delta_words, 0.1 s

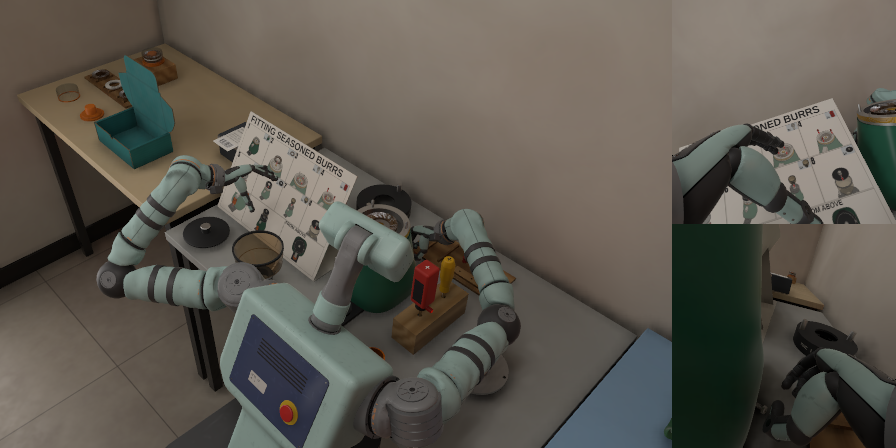R 200 1162 1219, -45 87 -20, -42 -1 91, 9, tips 14 23 90, 15 53 91, 5 37 61. L -173 965 1227, 62 79 -4, -51 36 -78, 81, tips 13 10 103, 18 -89 104, 3 -89 105. Base. Camera 1193, 1 66 76, 100 -1 0

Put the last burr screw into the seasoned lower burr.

R left 7 down 8 away 5 tipnear 1 ccw 2 close 1t501501501i500501501m500500501 L right 0t500500500 B500500500
